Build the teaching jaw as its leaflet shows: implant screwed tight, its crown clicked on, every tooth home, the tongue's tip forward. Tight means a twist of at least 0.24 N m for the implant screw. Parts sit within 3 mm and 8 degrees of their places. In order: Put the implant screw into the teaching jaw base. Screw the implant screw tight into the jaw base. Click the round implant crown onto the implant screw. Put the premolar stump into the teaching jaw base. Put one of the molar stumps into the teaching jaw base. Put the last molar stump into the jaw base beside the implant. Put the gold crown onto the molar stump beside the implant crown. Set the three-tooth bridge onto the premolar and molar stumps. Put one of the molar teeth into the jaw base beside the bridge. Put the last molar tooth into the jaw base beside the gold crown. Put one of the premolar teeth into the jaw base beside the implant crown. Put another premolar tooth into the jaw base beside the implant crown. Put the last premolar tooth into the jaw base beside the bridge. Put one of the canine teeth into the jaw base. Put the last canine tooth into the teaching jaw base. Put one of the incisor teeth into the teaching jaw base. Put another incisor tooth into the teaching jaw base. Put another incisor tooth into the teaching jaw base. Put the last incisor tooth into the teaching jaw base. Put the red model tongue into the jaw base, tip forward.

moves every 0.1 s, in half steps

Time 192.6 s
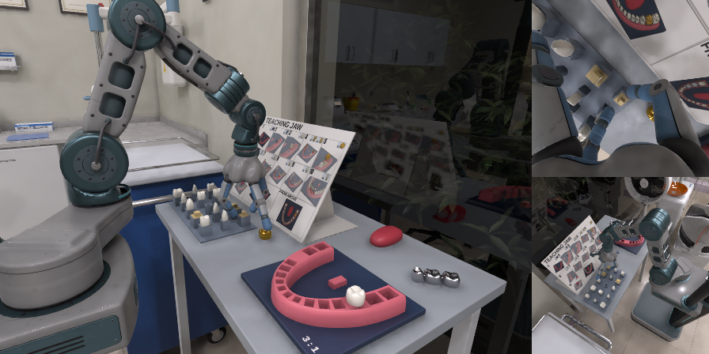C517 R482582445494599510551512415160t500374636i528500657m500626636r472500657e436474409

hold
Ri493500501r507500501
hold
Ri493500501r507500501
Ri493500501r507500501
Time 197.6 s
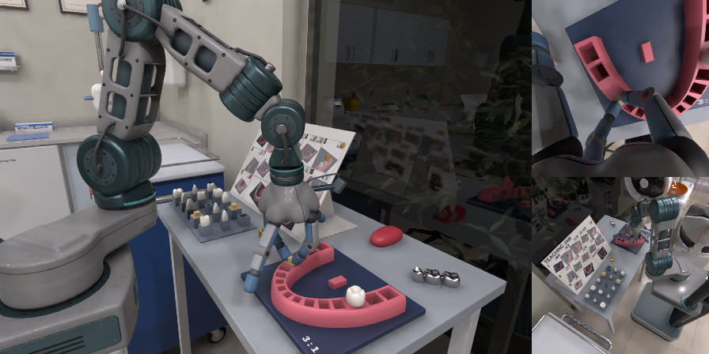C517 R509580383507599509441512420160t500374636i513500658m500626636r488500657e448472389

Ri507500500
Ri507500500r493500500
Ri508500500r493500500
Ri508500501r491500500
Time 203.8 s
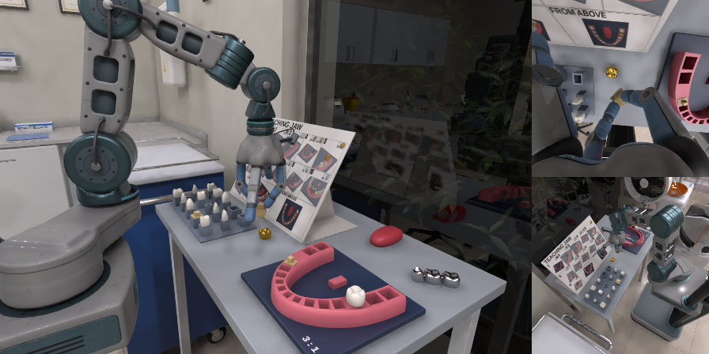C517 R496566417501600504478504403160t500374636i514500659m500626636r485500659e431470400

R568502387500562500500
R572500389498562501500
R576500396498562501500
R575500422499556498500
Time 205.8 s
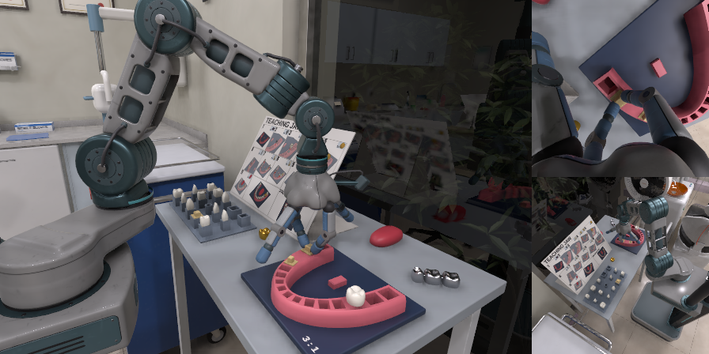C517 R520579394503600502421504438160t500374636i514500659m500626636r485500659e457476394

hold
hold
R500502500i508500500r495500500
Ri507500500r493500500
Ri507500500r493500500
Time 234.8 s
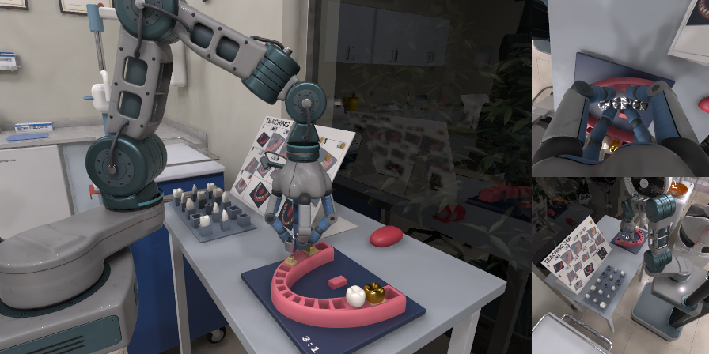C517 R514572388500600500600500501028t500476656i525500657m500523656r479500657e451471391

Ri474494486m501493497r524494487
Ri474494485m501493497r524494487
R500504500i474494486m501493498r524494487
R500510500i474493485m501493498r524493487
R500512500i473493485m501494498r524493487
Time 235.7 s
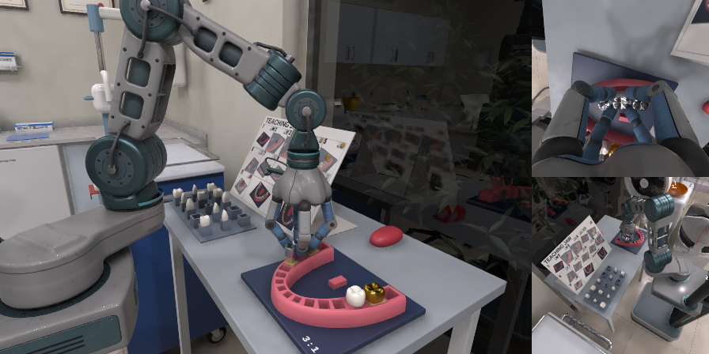C517 R514576388500600500600500501028t500476656i525500657m500523656r479500657e453472391

R500510500i473493485m502495498r524493487
R500512500i473493485m502495498r524492487
R500512500i473493485m502495498r524492486
R499510498i473493485m502495498r524492486
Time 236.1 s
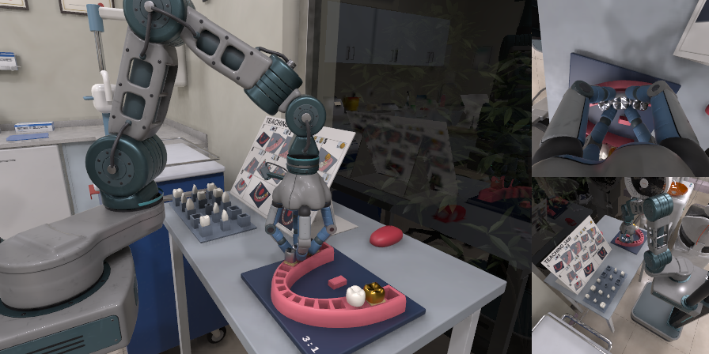C517 R514578388500600500600500501028t500476656i525500657m500524656r479500657e454472391

R499508498i473493485m502495498r524492486
Ri473493485m502496499r524492487
R500504500i473493485m502496499r524492487
Ri473493485m502495499r523492487
Ri473493485m502495498r523492486
Rt500493499i505500499m500504499r496500499
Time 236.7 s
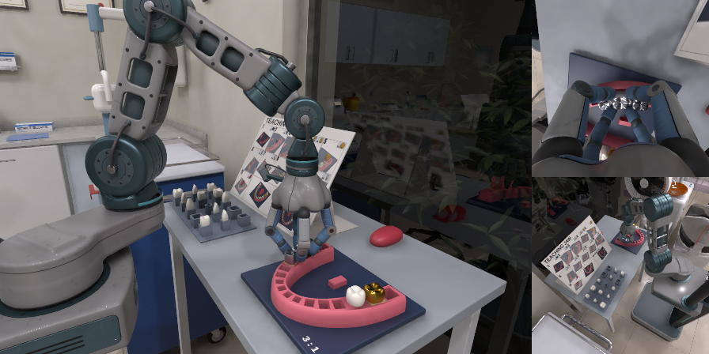C517 R514579388501600500600499501028t500476656i525500657m500523656r479500657e454472391

Rt500486503i504500499m500507501
Rt500483505i504500499m500510503
Rt500483504i506500500r496500499
Rt500483503i506500502m500510503r495500500
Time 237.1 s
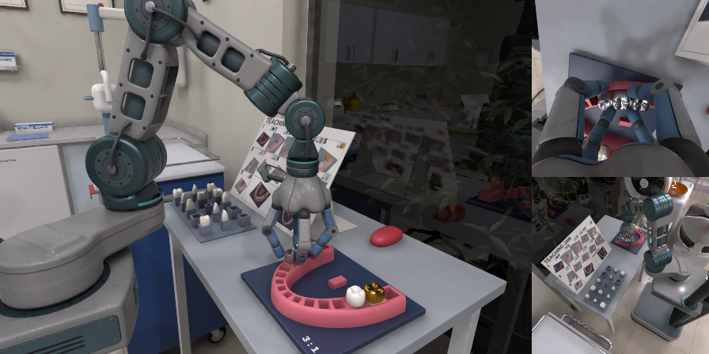C517 R514579388500600500600500501053t500459660i529500656m500531657r475500655e455472391

Rt500482502i503500502m500510503r494500501
Rt500482501i499500501m500510502r492500502
Rt500482500m500510502r496500502
Rt500482498m500510501r499500501
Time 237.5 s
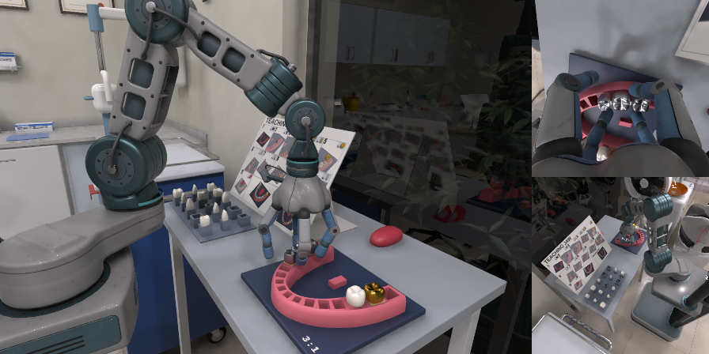C517 R514579388500600500600500501086t500437662i532500657m500542660r468500657e455472391

Rt500482497m500510501
Rt500482496i499500500m500510501
Rt500482495m500510500r501500500
Rt500483494m500510500
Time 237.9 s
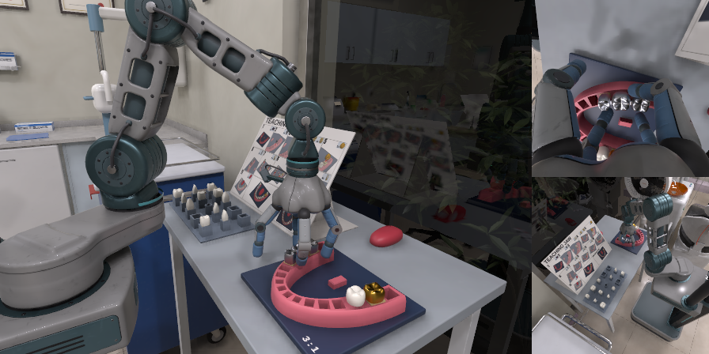C517 R514579388500600500600500501121t500414657i531500657m500554661r469500657e455472391

Rt500473487m500518499
R500492500t500474486m500518498
R500480500t500480488m500518498
R492468509500494500500t500487491m500518496
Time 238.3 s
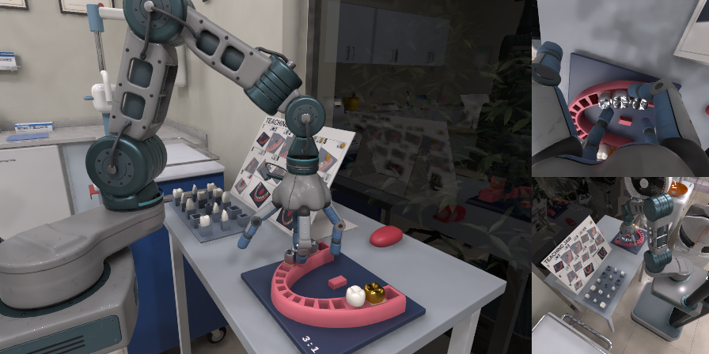C517 R514578388500600500600500501160t500384643i530500657m500572660r469500657e454472391

R480464521501486502500t500490493m500518495
R463470540501474502500m500518494
R448484558499464503500m500517493
R434494570499456503500m500517493
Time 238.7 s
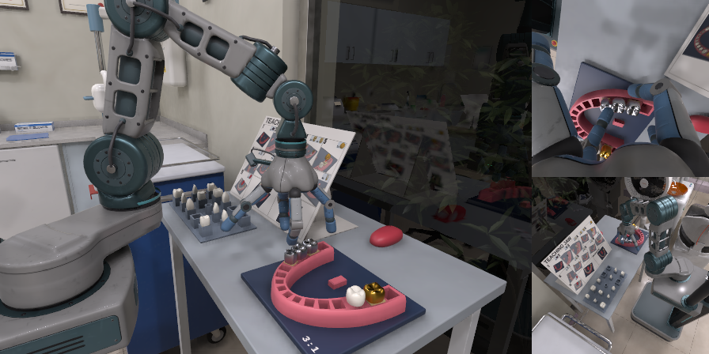C517 R507572396499600500598501518160t500374636i530500657m500593654r469500657e445470394

R431500577499452503500m500515493
R428500579499450503500m500511494
R428500579499450503500m500509495
R426500580499448503500m500507497e447500519
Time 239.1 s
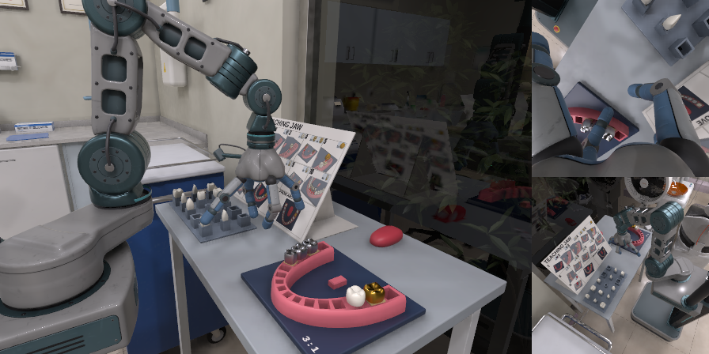C517 R492572412498600499586502552160t500374636i530500657m500608647r469500657e433469398

R428502579499448503500
R429502580498450501500m500505497
R429500580498450501500m500506497
R428500579499450503500m500506497
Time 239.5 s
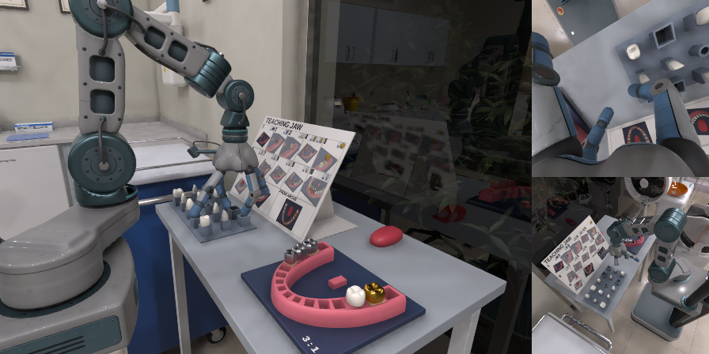C517 R476572429498600496560504580160t500374636i530500657m500615644r469500657e424469401

R426500580499450503500m500505497
R428500579498450501500m500506496
R428500579498450501500m500506495
R426502580498450501500m500506495
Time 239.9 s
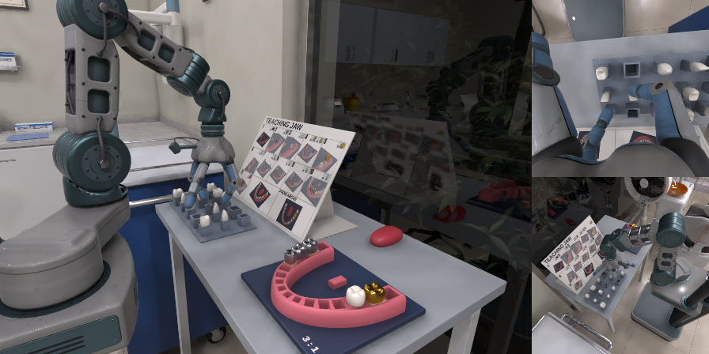C517 R461572446499600494527506596160t500374636i530500657m500622639r469500657e419469405

R428502579498450501500
R428502579498448501500
R426500580499448503500
R426500580500450500500e476510542
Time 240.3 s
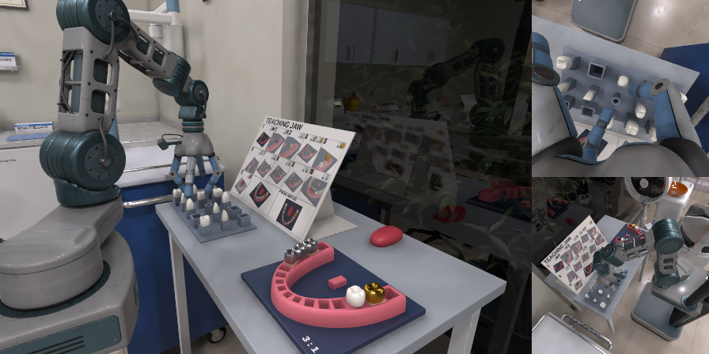C517 R445572463501600492490508599160t500374636i530500657m500625637r469500657e416471413

R428500579500450500500e473514546
R433502571500454500500
R443504561500460500500
R457512546500470500500
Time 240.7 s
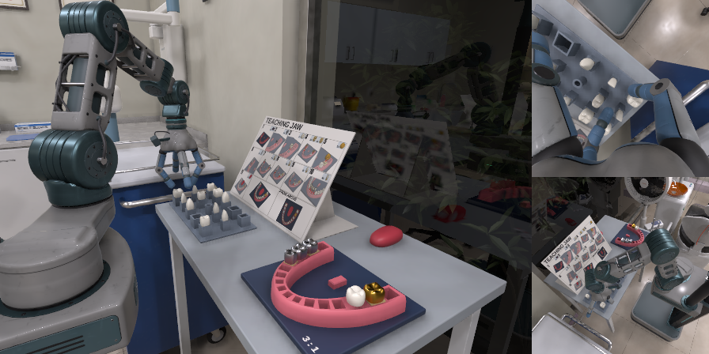C517 R432573478504600492458509590160t500374636i530500657m500625637r469500657e411474422

R470524531500480500500
R485532518500490500500
R497532506
R500528500
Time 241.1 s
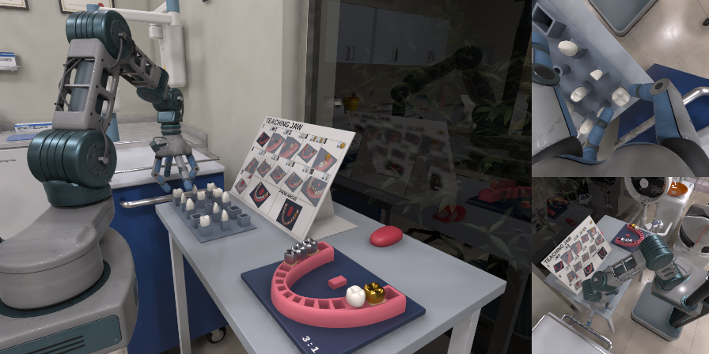C517 R427578482505600492449510586160t500374636i530500657m500625637r469500657e410477427

R502522499503500501500
R502512499
hold
hold
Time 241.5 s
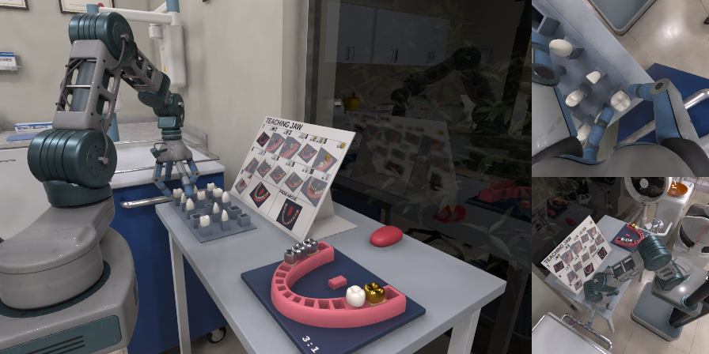C517 R428581482504600493449509586160t500374636i530500657m500625637r469500657e411477428

R500500500
hold
Ri493500501r507500501
Ri490500499r510500499
Ri489500498r511500499
Ri487500496r512500497
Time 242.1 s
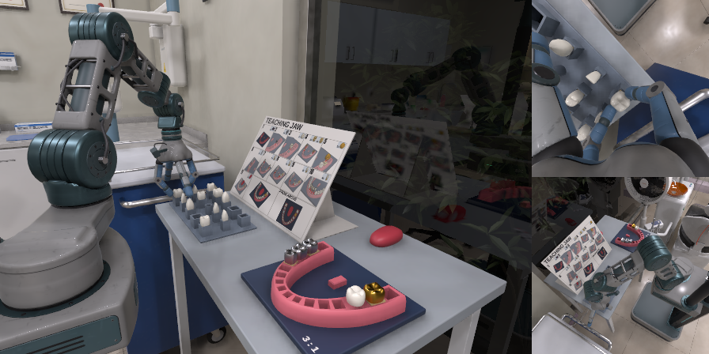C517 R428582482504600493449509586160t500374636i523500657m500625637r477500657e411477428

Ri487500496r513500496
Ri487500495r513500495
hold
Ri487500494
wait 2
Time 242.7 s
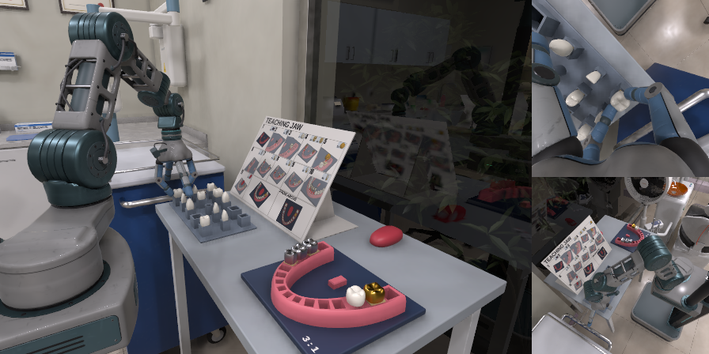C517 R428581482505600493449509586160t500374636i522500658m500625637r478500658e411477428

R500486500
R500468500
R500448500
R502438496
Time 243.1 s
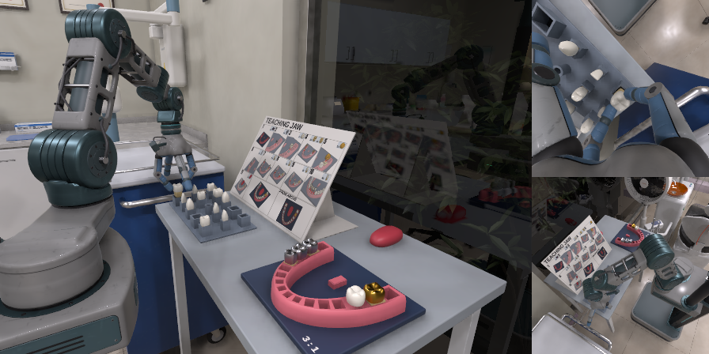C517 R427575482505600493449509586160t500374636i521500658m500625637r478500658e410476426

R513442483500506500500
R527454466498514501500
R545468442498524501500
R563480425500532500500
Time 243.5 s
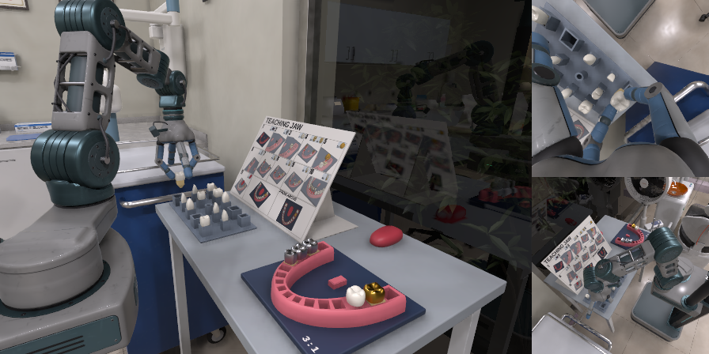C517 R433565476504600492458508590160t500374636i521500658m500625637r478500658e411472417

R572490410500538500500e507484445
R578492404498540501500e507488448
R580494403497542499500
R583494404497542499500
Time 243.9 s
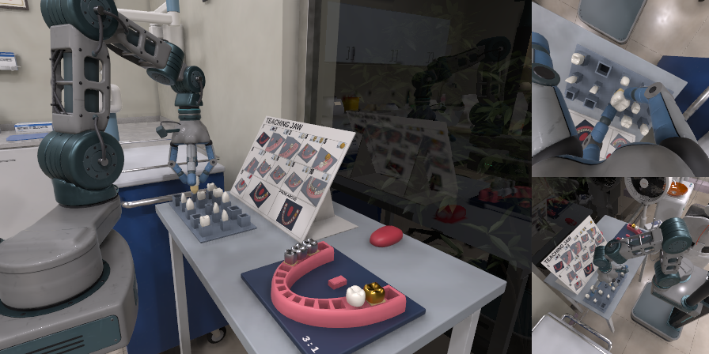C517 R449564456501600492485508599160t500374636i521500658m500625637r478500658e413469405

R583494404497542499500
R583494404500542500500
R586494404500542500500
R587492406497540499500
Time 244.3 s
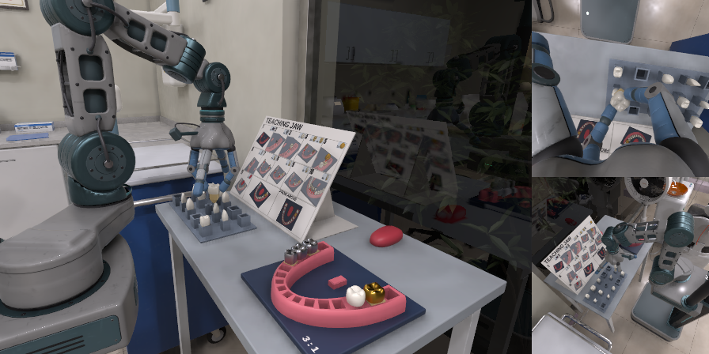C517 R466562436498600493516508598160t500374636i521500658m500625637r478500658e416468398

R589492410497540499500
R590494411497542499500
R592494412500542500500
R595494413500542500500
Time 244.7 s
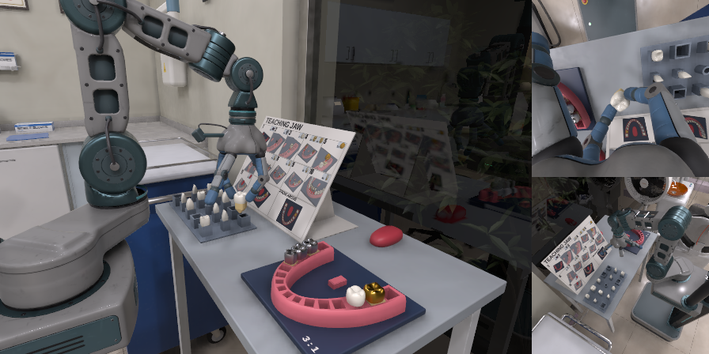C517 R485561417496600493544508589160t500374636i521500658m500625637r478500658e426468396

R598494418499540498500e572504500
R601494423497540499500e581506500
R605494434499542498500
R610494446499542498500
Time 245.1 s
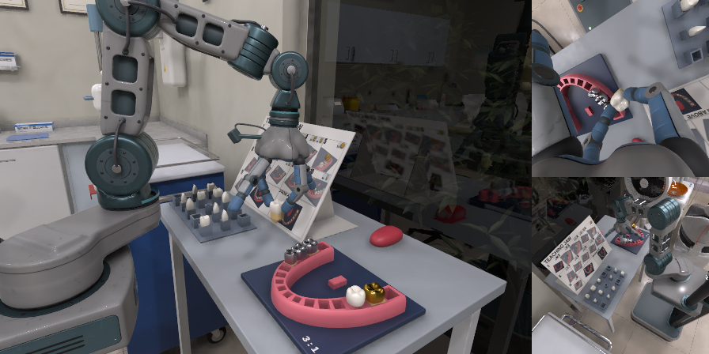C517 R506560401494600494569509572160t500374636i521500658m500625637r478500658e443470395

R604496468499536498500
R588500493499530498500
R563512510501522497500
R540522516502514499500
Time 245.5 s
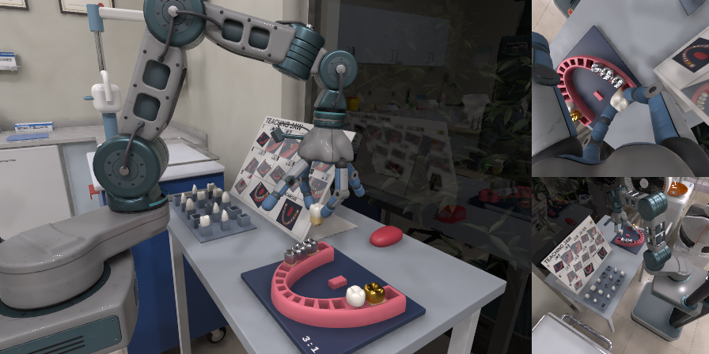C517 R525560397492600495584509554160t500374636i521500658m500625637r478500658e461474394

R517528513
R504526507
R498516501
hold
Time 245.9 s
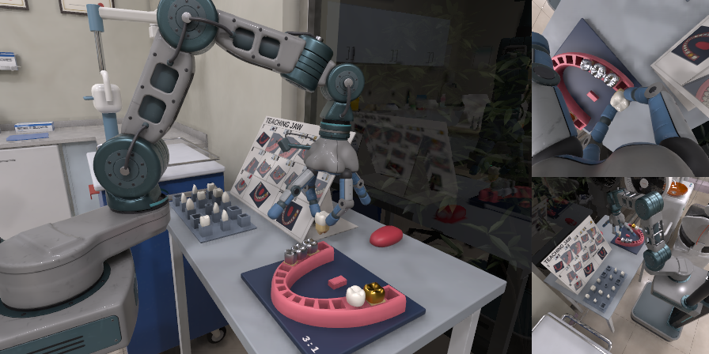C517 R527565399492600496585509552160t500374636i521500658m500625637r478500658e464475394

hold
hold
R501522502
R501544502
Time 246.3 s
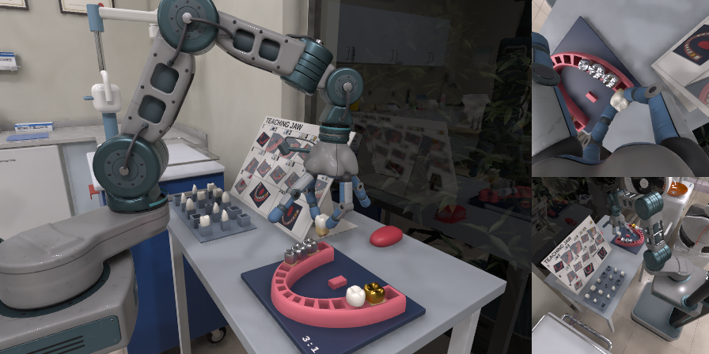C517 R527568399492600496585509552160t500374636i521500658m500625637r478500658e465476394

R500558500
R500554500
R498544501
R500530500
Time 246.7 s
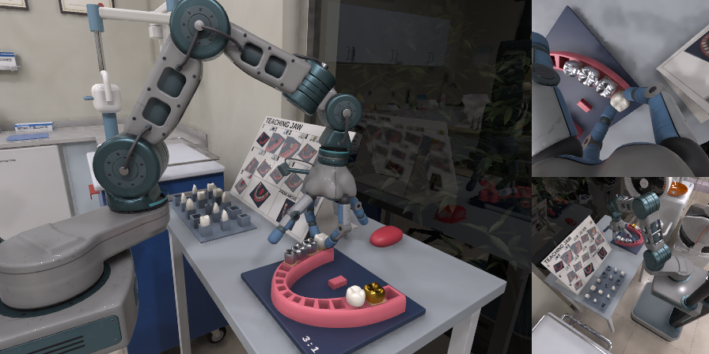C517 R527579399492600496585509552160t500374636i521500658m500625637r478500658e469478395

R499514498
R499504498
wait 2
Ri508500500r492500500
Ri507500499r493500499
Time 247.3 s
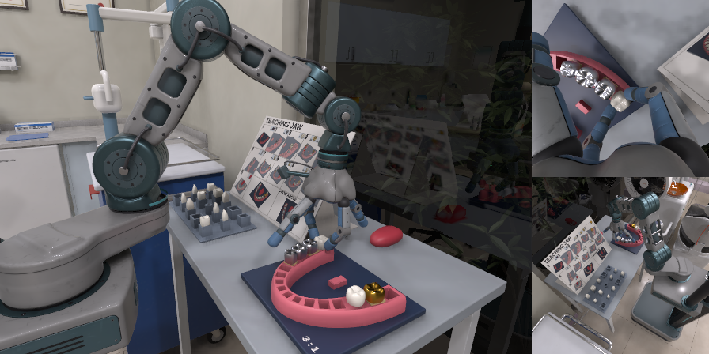C517 R527579399493600496585508552160t500374636i523500658m500625637r478500657e470478395

Ri507500499r493500499
Ri504500500r496500500
R500500500i500500501r500500501
Ri498500501r502500501
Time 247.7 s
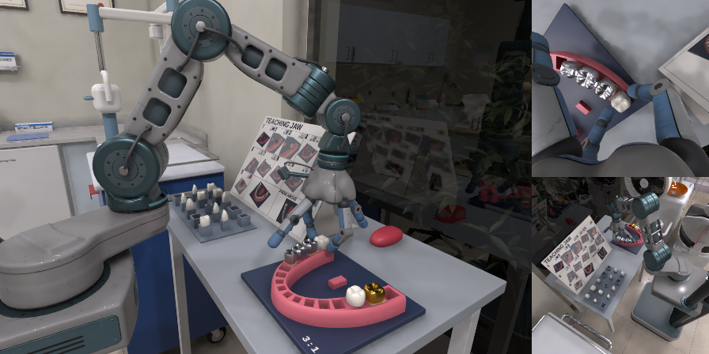C517 R527580399492600496585509552160t500374636i529500657m500625637r472500657e470478395

hold
Ri498500500
hold
hold
R500488500
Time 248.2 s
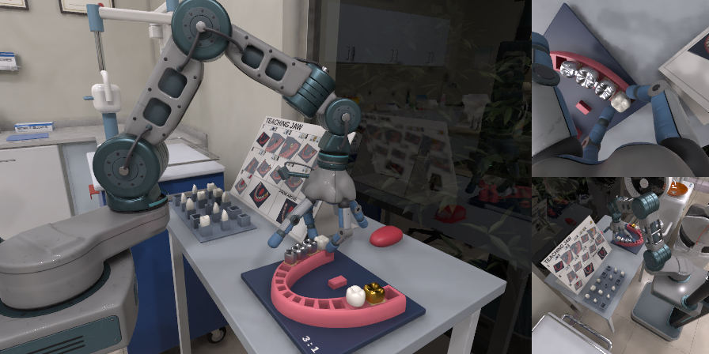C517 R527580399492600496585509552160t500374636i527500658m500625637r473500658e470478395

R500476500500502500500
R498466501499506498500
R497464502499512498500
R492474507500520500500
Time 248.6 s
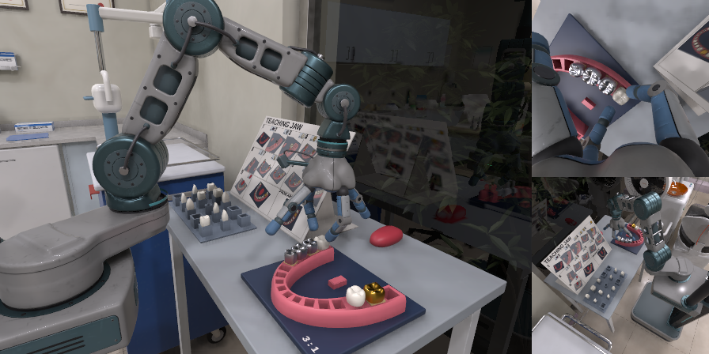C517 R526573399493600496588508547160t500374636i526500658m500625637r474500658e467477395

R489486509502528499500
R484496512502532499500
R477498516502534499500
R473500520502534499500
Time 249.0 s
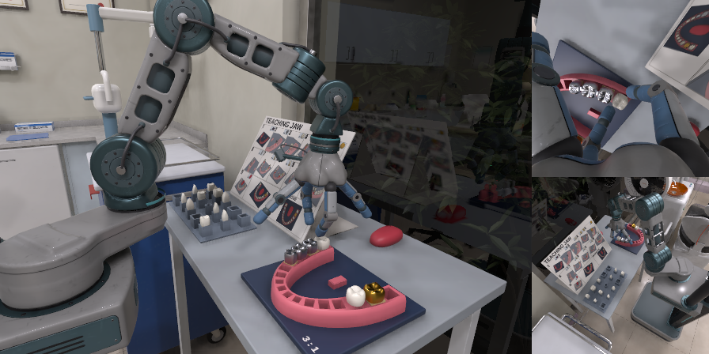C517 R522572402493600498597507525160t500374636i526500658m500625637r474500658e463475395

R467500523501534497500
R461500529499534498500
R457500534499536498500
R453500539502536499500
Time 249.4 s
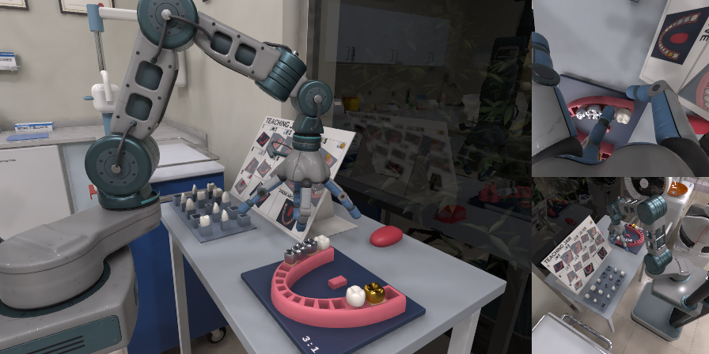C517 R514572409495600500600505499160t500374636i526500658m500625637r474500658e456474398

R451500542502534499500
R446500547499534498500
R441502555499534498500
R437500559501534497500
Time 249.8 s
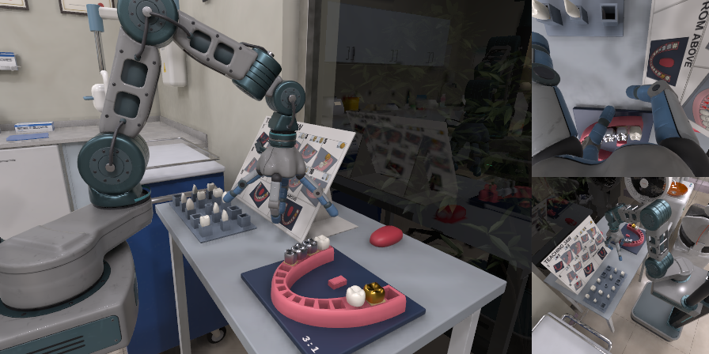C517 R503572420497600501596503473160t500374636i526500658m500625637r474500658e446472401

R435500563502534499500
R433500571500534500500
R432500578500534500500
R429500585499534498500e452504528
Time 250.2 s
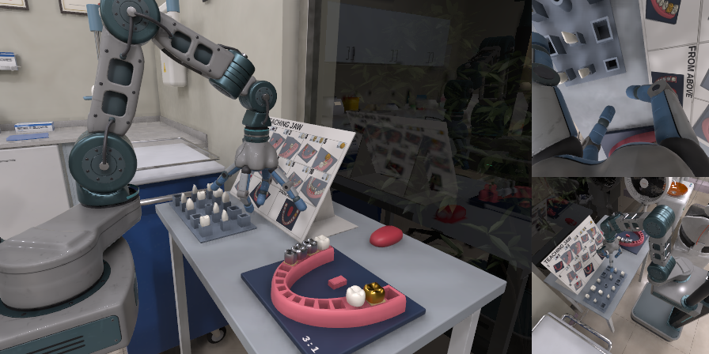C517 R488572435498600501587503450160t500374636i526500658m500625637r474500658e435471405

R428500590499536498500
R425500599499536498500
R429500606500534500500
R429500613500534500500
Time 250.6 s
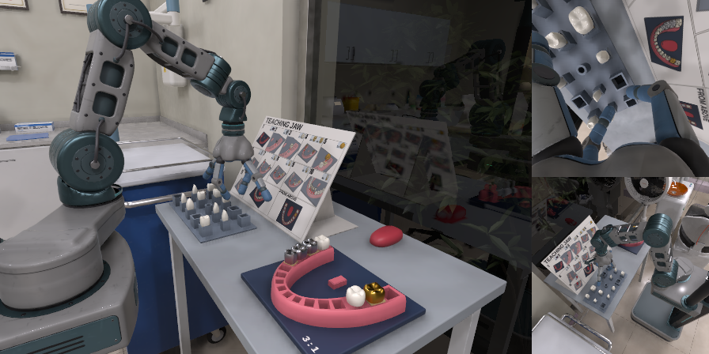C517 R473572456499600500571501429160t500374636i526500658m500625637r474500658e427473412

R430500619501534497500
R436502613501530497500
R449506599502526499500
R464516574500518500500
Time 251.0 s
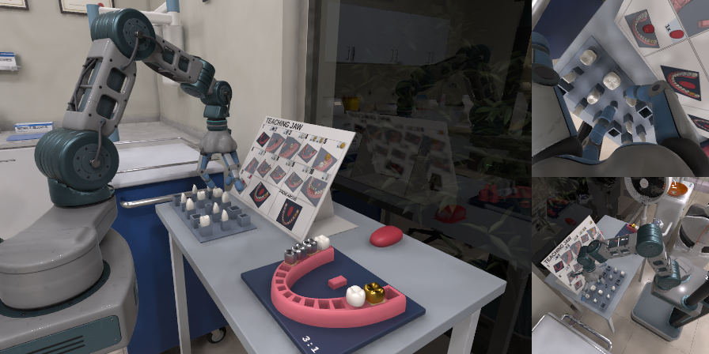C517 R461573479500600499554499416160t500374636i526500658m500625637r474500658e424477423

R478526550500512500500
R492532526
R500532507503502501500
R502526499
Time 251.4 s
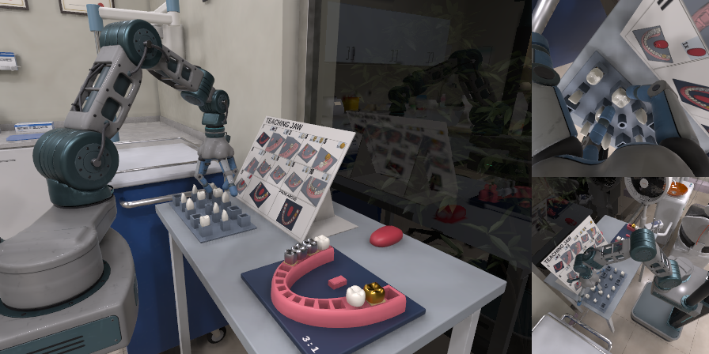C517 R459580483500600499551499414160t500374636i526500658m500625637r474500658e425481429

R502520499
hold
hold
R501500497
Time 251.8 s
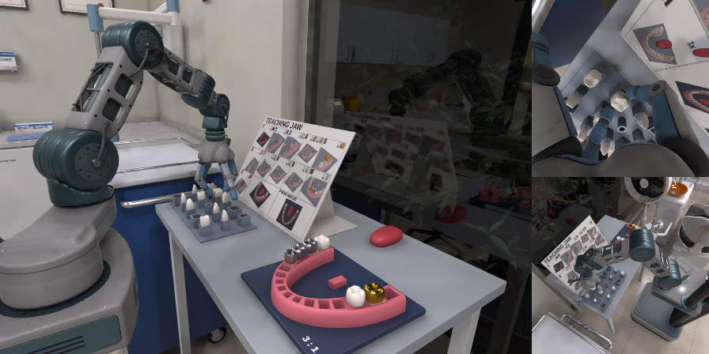C517 R459581483500600500551500414160t500374636i526500658m500625637r474500658e426481430

hold
hold
Ri493500501r506500500
Ri488500497r512500497
Ri487500496r513500496
